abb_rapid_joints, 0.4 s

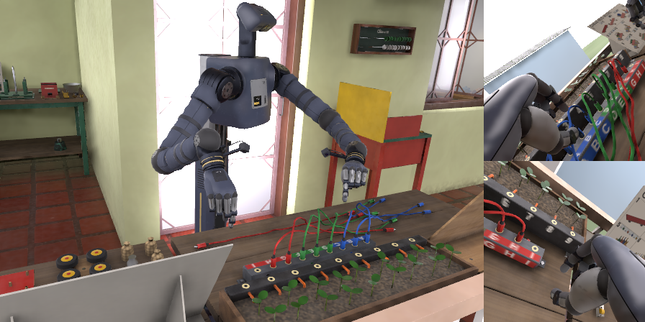R joints -13 40 43 110 35 -78 17, 401 -599 136, 10 -2 -99, 81 -58 10, 15, tips 15 26 124, 15 69 126, 6 43 74, -10 40 66, -21 39 59. L joints 62 -4 -76 52 123 -22 -68, 599 -255 143, 17 -60 -78, -21 75 -62, 15, tips 15 -26 124, 15 -68 125, 7 -44 74, -10 -40 66, -22 -39 60. Torso joints 719. Base. Camera 919 -1349 611, -51 80 -32, 83 55 4
T_ROB_R: MoveAbsJ [-13.1,40.1,42.6,109.9,35.0,-78.3,16.8], vmax, fine, tool0;
T_ROB_R: g_MoveTo 14.9;
T_ROB_R: Set_thumb [15.0,26.0,124.1];
T_ROB_R: Set_index [15.5,68.6,125.9];
T_ROB_R: Set_middle [6.1,43.2,74.1];
T_ROB_R: Set_ring [-9.6,40.3,65.8];
T_ROB_R: Set_little [-21.4,38.9,59.2];
T_ROB_L: MoveAbsJ [62.1,-3.9,-76.0,52.1,122.7,-21.6,-67.7], vmax, fine, tool0;
T_ROB_L: g_MoveTo 15.0;
T_ROB_L: Set_thumb [15.1,-25.7,124.2];
T_ROB_L: Set_index [14.8,-67.9,125.3];
T_ROB_L: Set_middle [6.5,-43.6,74.1];
T_ROB_L: Set_ring [-9.6,-40.0,65.8];
T_ROB_L: Set_little [-21.6,-38.7,59.9];
Set_torso [718.6];
Set_base [0.0,0.0,0.0];

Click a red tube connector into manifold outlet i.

T_ROB_R: MoveAbsJ [-23.8,37.4,40.9,121.7,20.7,-80.9,16.9], vmax, fine, tool0;
T_ROB_R: Set_thumb [14.9,25.9,124.2];
T_ROB_R: Set_index [14.5,68.5,125.4];
T_ROB_R: Set_middle [5.8,43.5,73.7];
T_ROB_R: Set_ring [-9.7,40.4,65.8];
T_ROB_R: Set_little [-21.2,38.9,59.2];
T_ROB_L: MoveAbsJ [62.1,-3.9,-76.0,52.1,122.7,-21.5,-67.7], vmax, fine, tool0;
T_ROB_L: g_MoveTo 15.5;
T_ROB_L: Set_thumb [15.1,-25.7,123.9];
T_ROB_L: Set_index [14.6,-67.6,125.3];
T_ROB_L: Set_middle [6.4,-43.8,74.2];
T_ROB_L: Set_ring [-9.7,-39.2,65.7];
T_ROB_L: Set_little [-21.5,-38.7,60.0];
